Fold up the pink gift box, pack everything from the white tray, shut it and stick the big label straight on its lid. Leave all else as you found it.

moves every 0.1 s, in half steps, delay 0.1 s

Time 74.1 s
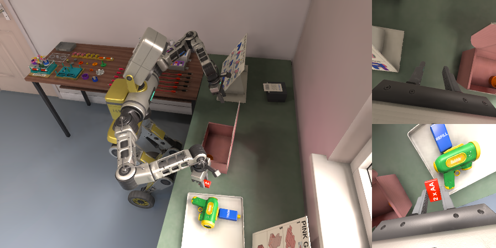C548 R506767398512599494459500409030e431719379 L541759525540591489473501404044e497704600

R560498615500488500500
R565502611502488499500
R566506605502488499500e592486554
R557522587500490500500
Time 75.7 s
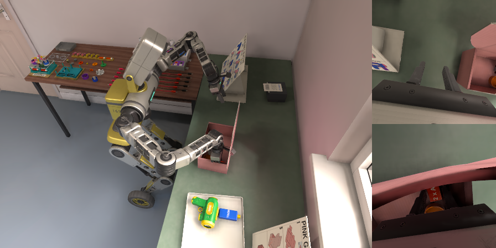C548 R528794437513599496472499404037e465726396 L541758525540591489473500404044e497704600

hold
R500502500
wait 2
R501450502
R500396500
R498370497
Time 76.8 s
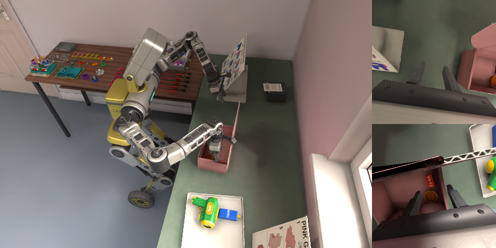C548 R524766430513599496473500404063e460715392 L541759525540591489473500404044e497704600

R439500391500496500500
R454506392500494500500
R477512392e440510477
R507516392500496503500
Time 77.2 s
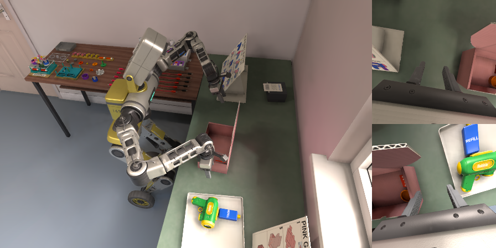C548 R513767407514599497476500403063e440718382 L541759525540591489473500404044e497704600

R534518392498496501500
R552522392
R561522395500498500500
R560520403500496500500
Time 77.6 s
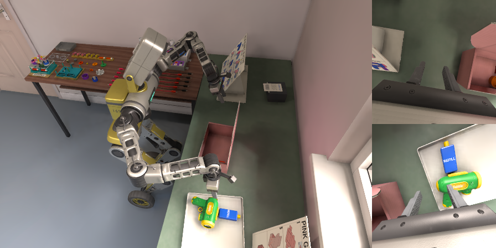C548 R520771384513599497478500402063e440720381 L541759525540591489473500404044e497704600

R556518411
R544518432
R525518466
R510514493
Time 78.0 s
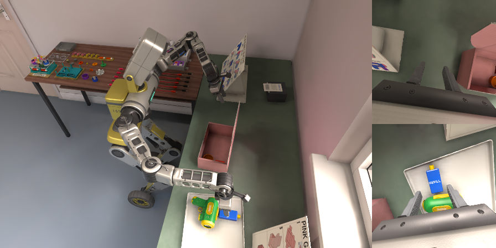C548 R530775367513599498480501402063e453722387 L541759525540591489473501404044e497704600

hold
hold
hold
hold
R503520500500498500500
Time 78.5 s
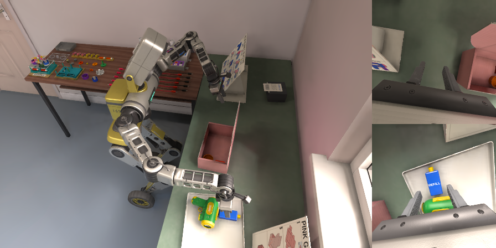C548 R531776367513599497480500402063e454723387 L541759525540591489473500404044e497704600

R503546500e504512502
R503572500e504522502
R503580500e505528504
R501562502
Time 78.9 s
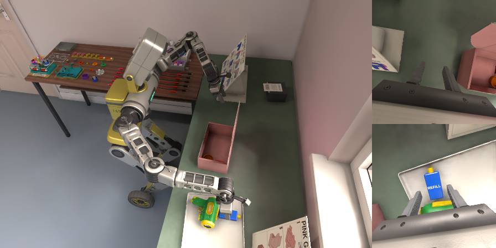C548 R531785367513599497480500402063e455726388 L541759525540591489473500404044e497704600

R500532500499500498495
R500510500
R500504500500500500495
hold
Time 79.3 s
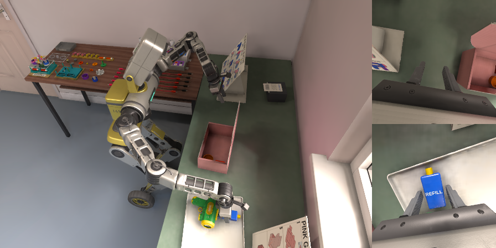C548 R531794367514599497480500402058e455729388 L541759525540591489473500404044e497704600

R500500500500500500495
hold
R499500498500500500495
hold
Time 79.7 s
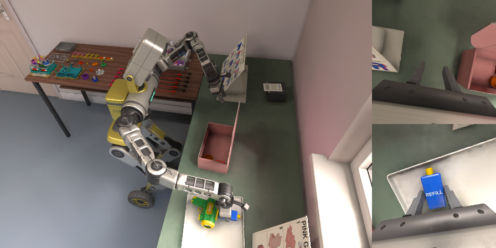C548 R532794367514599497480500402048e455729388 L541759525540591489473500404044e497704600

R500500500500500500495
hold
hold
hold
R500448500
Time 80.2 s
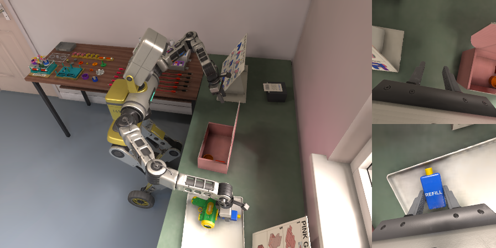C548 R531794367514599497481500402044e455729388 L541759525540591489473500404044e497704600

R496400505
R485390524
R468418544500502500500
R449448568
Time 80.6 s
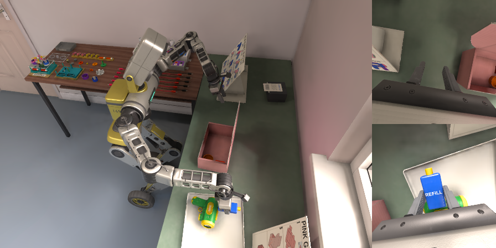C548 R529776370514599497480500402044e452723386 L541759525540591489473500404044e497704600

R434468589501504502500e430482473
R428478601501504502500
R430480604501504502500
R445484603501504502500
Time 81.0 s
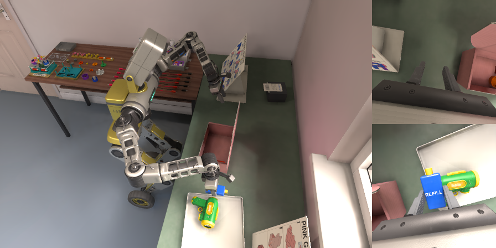C548 R515769389514599496478499403044e438719381 L541759525540591489473500404044e497705600

R463488605503504500500
R490492610503504500500
R515496614
R536502615501502502500e582478533
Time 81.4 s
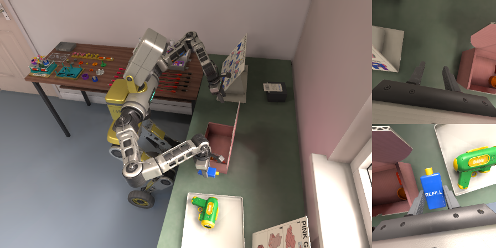C548 R510766412514599496475500403044e436719380 L541759525540591489473501404044e497705600

R546506613501504502500
R549510606
R541524592
R525548556
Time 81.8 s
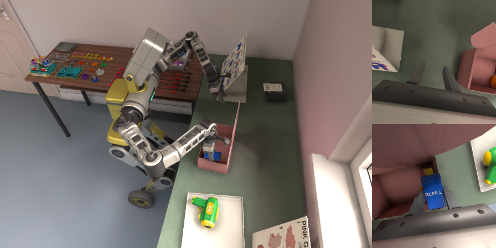C548 R519768435513599496473499404044e455715389 L541759525540591489473501404044e497704600

R510572520
R501586502e504528499
R499586498
R500560500
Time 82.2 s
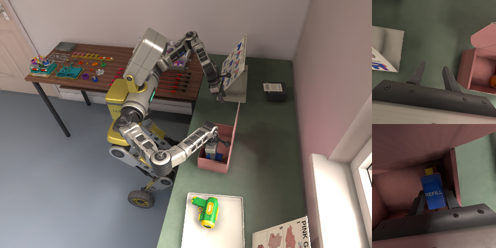C548 R521783440513599496473500404044e461720393 L541759525540591489473501404044e497704599

R499534498500502500500
R500512500
R500502500500500500510
R501500502500500500507
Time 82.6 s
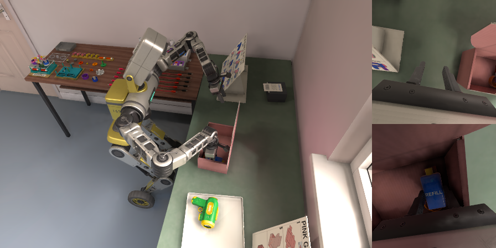C548 R521790440513599496472500404044e462724393 L541759525540591489473500404044e497704600

hold
hold
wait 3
R500446500
R499394498
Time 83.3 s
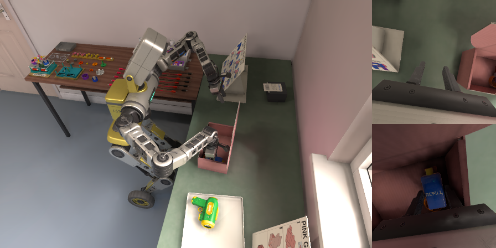C548 R521790440513599496472500404051e462724393 L541759525540591489473500404044e497704600

R492382486
R482406466500496500540e467460482
R473444438500476503540
R467478415498454504540
